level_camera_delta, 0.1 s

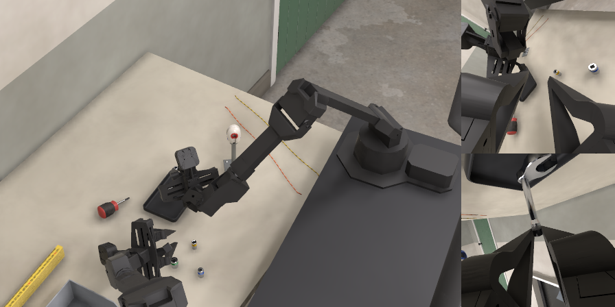R -138 1425 1324, -39 33 86, -91 2 -42, 11. L -139 1406 1089, 49 42 76, 13 83 -54, 27. Camera 2268, 0 72 70, 100 0 0

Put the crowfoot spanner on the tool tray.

R500507502502500500495 L500500500500500500500
